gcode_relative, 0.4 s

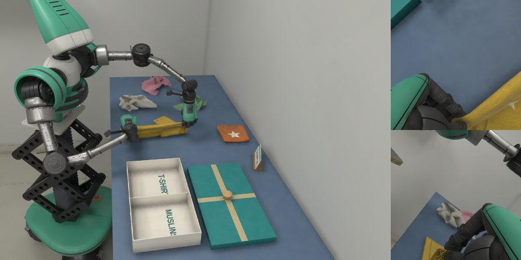R 320 25 77, -24 56 -80, -31 73 61, 0, tips 16 37 125, 22 50 126, 7 51 126, -13 47 122, -28 49 109. L 598 144 75, -20 47 -86, -34 79 51, 0, tips 15 -38 125, 22 -51 126, 4 -49 126, -12 -47 122, -28 -49 110. Base. Camera 823 -1391 990, -9 85 -52, 99 15 7

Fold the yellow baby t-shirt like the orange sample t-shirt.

T1 G91 G1 X5.8 Y-14.3 Z-17.9 A-0.8 B-0.5 C0.0 S0.2
T2 G91 G1 X5.9 Y-13.7 Z-18.3 A0.0 B0.0 C0.0 S0.1
